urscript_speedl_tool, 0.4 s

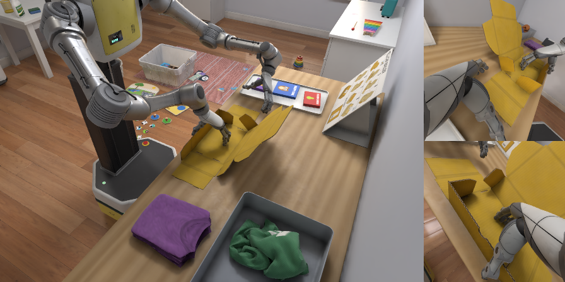R -7 845 935, -21 98 3, 97 21 -10, 104, tips 8 -20 128, 26 112 133, 6 116 131, -11 115 131. L 182 812 1159, -72 66 -22, -43 -17 88, 104, tips 6 38 116, 25 -142 112, 7 -143 113, -12 -144 108. Base. Camera 1633, 0 68 73, 100 0 0

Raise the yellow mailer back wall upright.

speedl(in_tool([0.000, 0.000, 0.000, 0.00, 0.00, 0.00]), a=5) # right
rq_move(0) # right
set_thumb([0.000, 0.000, 0.000]) # right
set_index([0.000, 0.000, 0.000]) # right
set_middle([0.000, 0.000, 0.000]) # right
set_ring([0.000, 0.000, 0.000]) # right
speedl(in_tool([0.017, -0.066, 0.045, 0.20, 0.01, -0.01]), a=5) # left
rq_move(0) # left
set_thumb([0.000, 0.000, 0.000]) # left
set_index([0.000, 0.000, 0.000]) # left
set_middle([0.000, 0.000, 0.000]) # left
set_ring([0.000, 0.000, 0.000]) # left
set_base([0.000, 0.000, 0.000])
